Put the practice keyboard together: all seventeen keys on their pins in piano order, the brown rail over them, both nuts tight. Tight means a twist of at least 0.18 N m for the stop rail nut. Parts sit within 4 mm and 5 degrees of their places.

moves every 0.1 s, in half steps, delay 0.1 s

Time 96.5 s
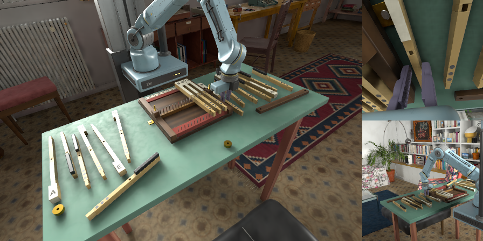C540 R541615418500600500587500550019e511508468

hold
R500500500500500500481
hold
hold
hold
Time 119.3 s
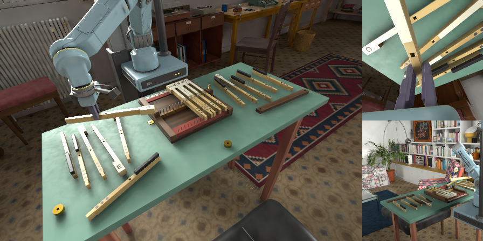C540 R427591371499600499528500404011e467506434

R591494537500432500500
R593498538500432500500
R593500538500432500500
R592500540500432500500
R591500537500432500500
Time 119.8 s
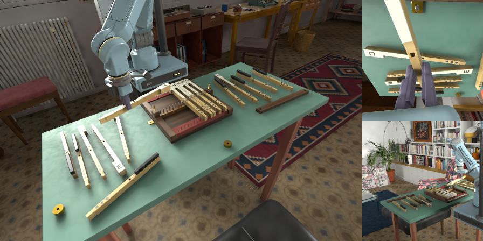C540 R454591383499600498584500445011e473495447

R591500537502430501500
R591500537502432501500
R590502539501434498500e520484533
R591508537501432498500
R591518537500432500500
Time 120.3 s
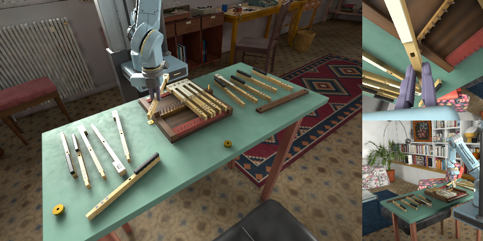C540 R477592392500600499600500501011e478490456

R589524537500434500500
R584524537500438500500
R566526528501450498500
R548526520501464498500
R523522508500482500500
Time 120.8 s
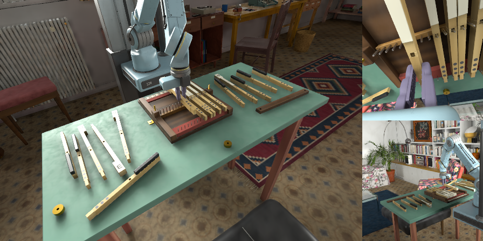C540 R496599400501600499587500550011e483491458

R509514503500494500500
hold
hold
R498498499498500499500
hold
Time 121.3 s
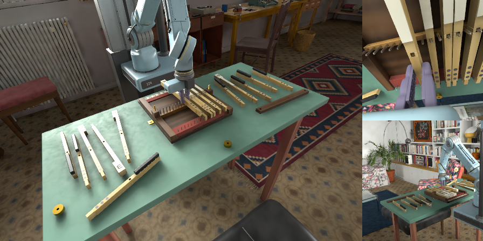C540 R497601401501600498585500553011e484492457

R500500500
hold
R500502500502498501500
R500506500
R500510500
R500510500
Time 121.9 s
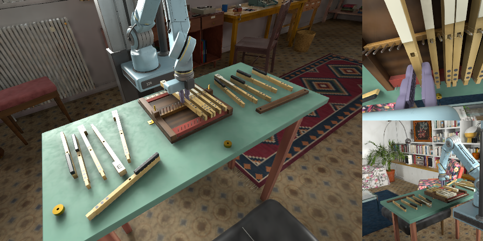C540 R497602401501600499584500553011e484493456

R500510500
R500510500
R500510500
R498510499500502500500
R498510499
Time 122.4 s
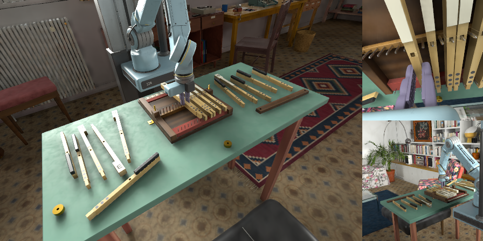C540 R497604401501600499585500553011e485494455

R500510500
R500512500
R500512500501500503500
R500510500
R500510500502500501500
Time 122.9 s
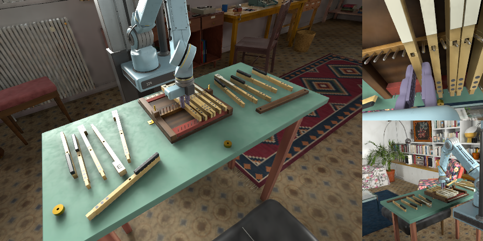C540 R497608400500600499585500553011e486496454

R500508500
R500508500
R500506500
hold
hold
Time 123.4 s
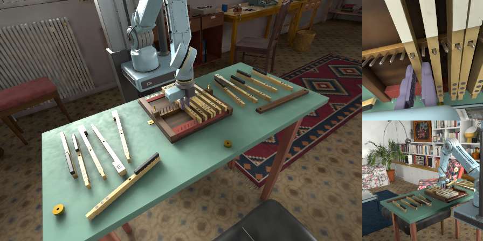C540 R497609400500600499585500553011e486497453

R500500500
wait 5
R500500500502500501510
R500500500502500501507
hold
hold
